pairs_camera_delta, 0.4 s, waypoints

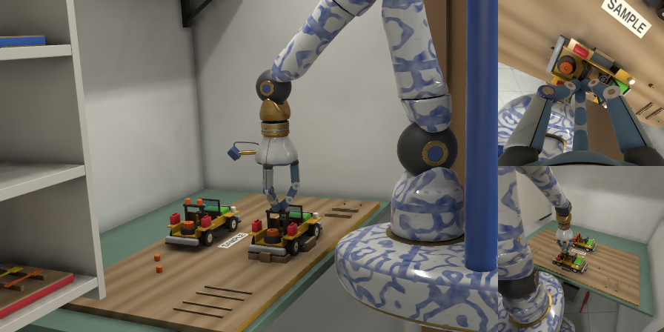R 63 81 1364, 4 98 20, 48 -20 85, 0, tips 0 -9 147, 7 3 147, -7 3 147. Base. Camera 471, -6 -98 -20

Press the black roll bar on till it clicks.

position x=-1 y=-3 z=-2 rotation rx=-0.1 ry=+0.0 rz=-0.5 grip=+1 thumb thumb_x=+0 thumb_y=+1 thumb_z=-1 index index_x=+1 index_y=+2 index_z=-1 middle middle_x=+1 middle_y=+4 middle_z=+0 | base forward=+0 left=+0 turn_left=+0.0
